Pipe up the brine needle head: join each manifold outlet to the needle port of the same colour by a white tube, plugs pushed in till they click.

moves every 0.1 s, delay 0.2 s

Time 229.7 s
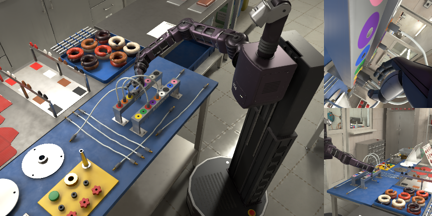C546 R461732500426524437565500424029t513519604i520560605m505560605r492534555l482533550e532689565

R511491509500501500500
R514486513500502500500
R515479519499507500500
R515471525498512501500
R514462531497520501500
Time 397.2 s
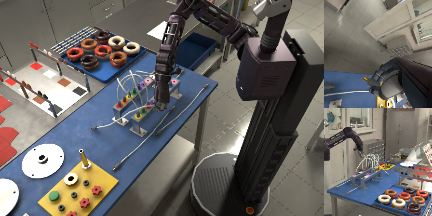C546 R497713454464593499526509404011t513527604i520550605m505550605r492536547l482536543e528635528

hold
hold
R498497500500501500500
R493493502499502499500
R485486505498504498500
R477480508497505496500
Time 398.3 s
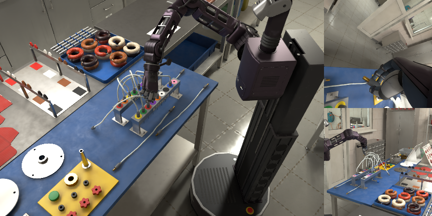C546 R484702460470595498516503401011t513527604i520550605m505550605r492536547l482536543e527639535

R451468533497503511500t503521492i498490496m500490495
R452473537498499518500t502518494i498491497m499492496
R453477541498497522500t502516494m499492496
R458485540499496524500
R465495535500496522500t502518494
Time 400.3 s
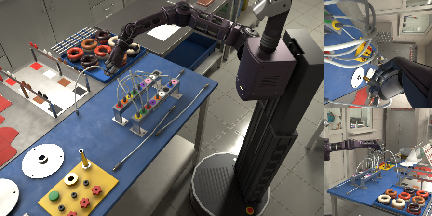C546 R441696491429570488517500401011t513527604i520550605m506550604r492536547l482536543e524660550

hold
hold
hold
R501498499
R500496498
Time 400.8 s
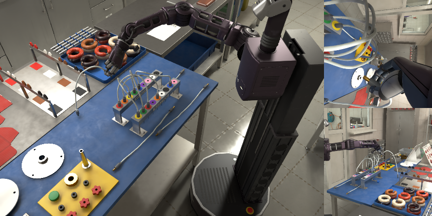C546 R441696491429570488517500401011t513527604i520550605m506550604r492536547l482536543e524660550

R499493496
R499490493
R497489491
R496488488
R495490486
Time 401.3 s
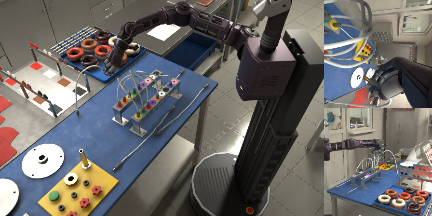C546 R440695490430570488517500401011t513527604i520550605m506550604r492536547l482536543e524659549

R494492485
R494498486
R495503488
R496507491
R498509493
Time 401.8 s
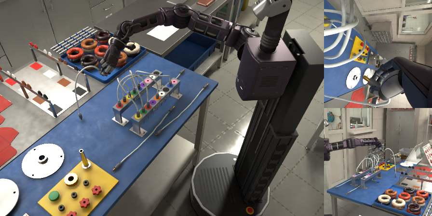C546 R437691484430570488517500401011t513527604i520550605m506550604r492536547l482536543e521659542

R499510495
R501509497
R501507498
R502504499
R501502499
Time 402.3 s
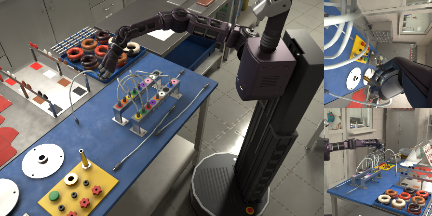C546 R435695482429570488517500401011t513527604i520550605m506550604r492536547l482536543e520661539

hold
hold
hold
R503500502500499501500
R505502507500497502500
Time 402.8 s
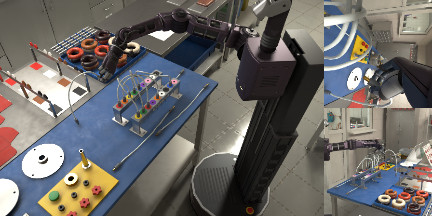C546 R435697482429570488517500401011t513527604i520550605m506550604r492536547l482536543e520662539

R508505515499495504500
R510508523499492505500
R513512532498490506500
R515515538498487507500
R517517542497486508500
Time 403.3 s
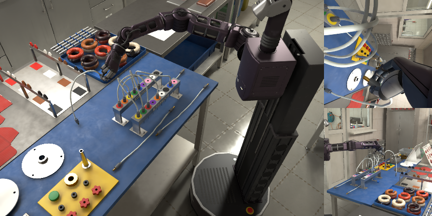C546 R438698487428567483523500403011t513527604i520550605m506550604r492536547l482536543e521665546

R519518544497485509500t501518493
R520519544496485509500t502520493i498490497m499490495
R521520543496485510500t502523491i498489496m499489494
R522522540495487510500i497488496
R524524536494489510500
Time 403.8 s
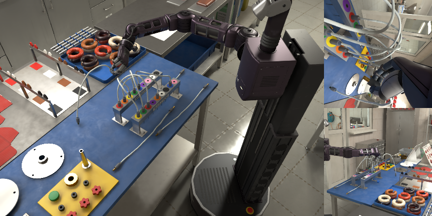C546 R445706506426556463544500410011t513527604i520550605m506550604r492536547l482536543e529677562

R526527532493491510500t503523490
R528528529492492511500t502517494i499492497m499492496
R529527524492493511500
R530525519493494510500
R529519511495495507500
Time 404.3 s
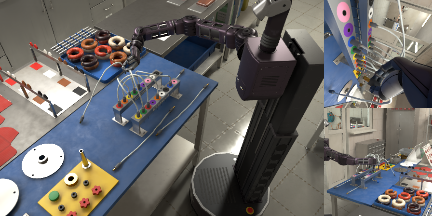C546 R456718523426538445559499420010t513527604i519550606m506550604r492536547l482536543e538689573

R528514503496497505500
R527507495498498503500
R526504489e518497514
R522501488
R518500489
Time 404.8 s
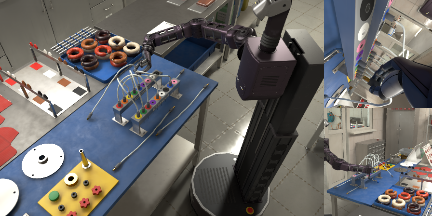C546 R470726528426525437565500424011t513527604i520550605m506550604r492536547l482536543e549696581

R513500492
R508500494
R504500497
hold
R501499499
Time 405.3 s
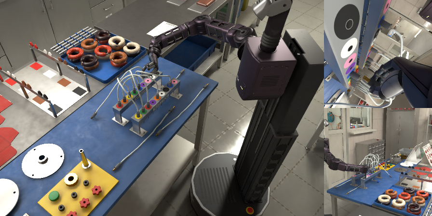C546 R477727524426525437565500424011t513527604i520550605m506550604r492536547l482536543e554694585

hold
hold
R501505499499500501500
R501511499498500502500
R501518499497500503500
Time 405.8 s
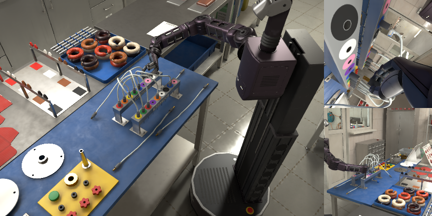C546 R478727524427525437565500424011t513527604i520550605m506550604r492536547l482536543e555694585

R500520499497500503500
R500517499
R501512499
R501507499500500501500
R501505499
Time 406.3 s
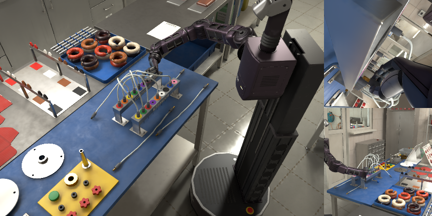C546 R478734524426519436565499424011t513527604i520550605m506550604r492536547l482536543e554699583

hold
hold
hold
R500502499t502520493i498491497m499490495
R500505499t503524490i498488496m498488494
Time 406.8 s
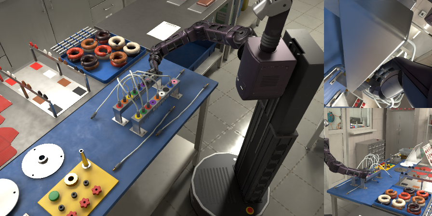C546 R478736524426519436565500424011t513527604i520550605m506550604r492536547l482536543e554700582

R500507499t503525489i498488495
R500508500t504528487i498486494m499486492
R499509500t506531484i497484493m500485491
R499510500t507534482i497483492m500483490
hold
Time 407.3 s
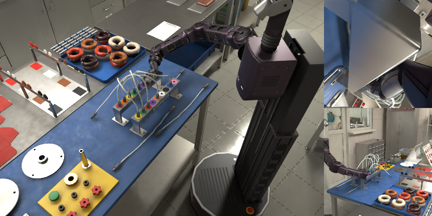C546 R478738524426519436565500424010t511527604i520550605m504550604r492536547l482536543e553701581

Ri499482492
R499505500
hold
hold
hold
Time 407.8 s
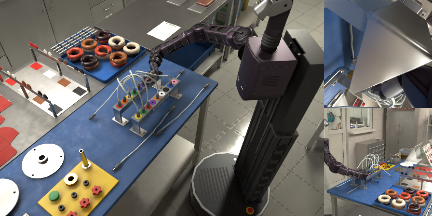C546 R478739524426518436565499424010t509528604i515550605m506550604r492536547l482536543e553702581

hold
hold
R499502500t507527488i502485494m499487493
R500501499t502510497i501495498m499495498
R500500499t500499500i499501500m500501500
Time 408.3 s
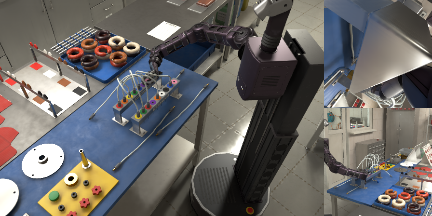C546 R478739524426518436565499424010t509528604i516550605m506550604r492536547l482536543e553702581

Rt499497500i498503500m499503500
R500499499t500497500i499504500m500504500
Ri499503500
Rt501498500i499501500m500501500r500500501l500500501
Rt502499500i501501500r500499503l500499502
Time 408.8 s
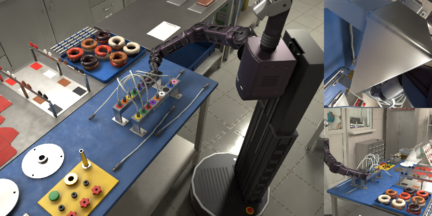C546 R477739524426519436565500424017t509524604i516553605m506554604r492536547l482536543e553702581

R500497499t502499500i503501500m500501501r500498506l501498505
R499493499501500499500t502500501r500499504l500499503
R498486498502500498500i502501500l500499504
R497481497503500497500r500500502l500499503
R497483496503500497500t501500500i501501500
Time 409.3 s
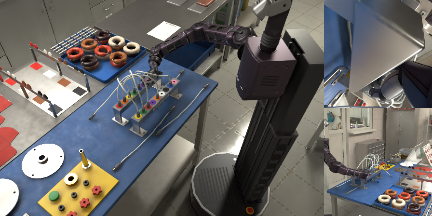C546 R477737524426520436565500424020t511523604i518555605m506555605r492534552l482534547e553701581

R497488496
R499494497i501500500r500500502
R500497498
hold
Rt500506500i500495500m500495500
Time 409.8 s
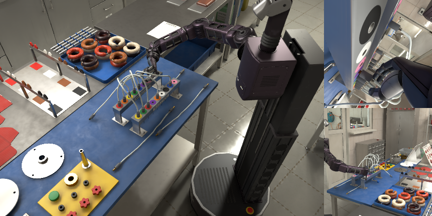C546 R476732522427524437565500424020t512523605i520556605m506555605r492534554l482533550e552697582

hold
Rt500506500i500495500m500495500
Rt500505500i500495500m500495500
Rt500505500i500495500m500495500
Rt500505500i500495500m500495500
Rt500506500i500495500m500494500
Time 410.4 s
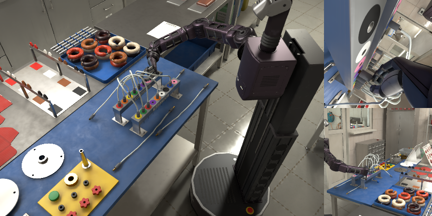C546 R476732522427524437565500424008t513529605i520550605m506549605r492534555l482533550e552697582

Rt500503499i499498499m500498499
Rt501509497i498494498m499496498r500500499
Rt501514495i498492497m499494497r500500497l501500498
Rt501511497i499493498m499495498
Ri499493498
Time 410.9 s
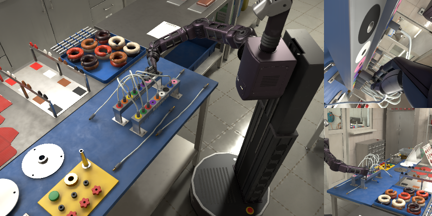C546 R476732522427524437565500424000t512534605i520546606m506544605r492534555l482533550e552697582

Rr500500498l500500498
Rt501510496m500495498r500500498
Rt501511496r500500498l500500498
Ri498492497r500500498l501501498
R500500500t501512496r500500498
Rr500500498l500501498
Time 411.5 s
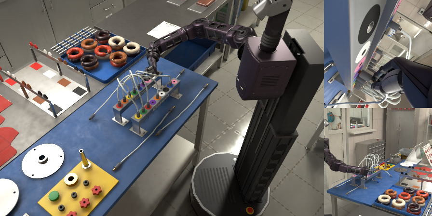C546 R476732522427524437565500424000t513535605i521546606m505543605r492534551l482533546e552697582

Rr500501498
R500500499t501514495i498491497m499494497
Rl500501499
Rt502516494i497490497m499493497r499501499
R500501500t502518493i497489496m500492496
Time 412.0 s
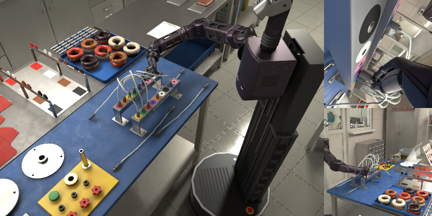C546 R476732522427524437565500424000t513535605i521546606m505543605r492535548l482534544e552697582

R501504500t502520491i497488495m500492495
R501507500r500501500
R501510501i496488495
R501513502t502519492
R500516502
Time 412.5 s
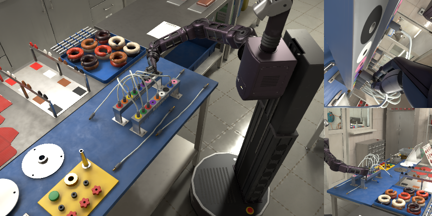C546 R476732522426523436565500424000t513535605i522545606m506542605r491536547l482535543e552698582

R499517501
R498518501
R499516502
hold
Rm499492496
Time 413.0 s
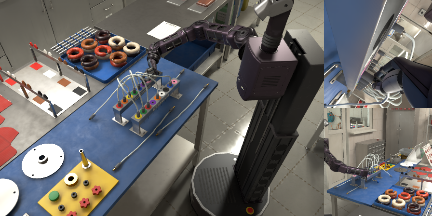C546 R476734523426522436565499424000t510537604i519545606m506542604r492536547l482535543e552700581

hold
hold
hold
R501512503t503516494i499491497m498495497
R501510503t502503498i501501499m499503499r500500502l501498502
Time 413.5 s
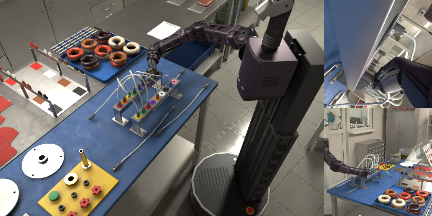C546 R476735522426522436565499424000t511536604i519545606m507541604r492536547l482535543e551700581

R502506502t502489500i501511500m500513501r500497505l500499504
R502501502t502484500i501516500m499517501r500498504l500499504
R504496502t501483500i501515499r500499506l500499503
R503488500t500491500r500500504l500500501
R503490496i500501500r500499502l500500501
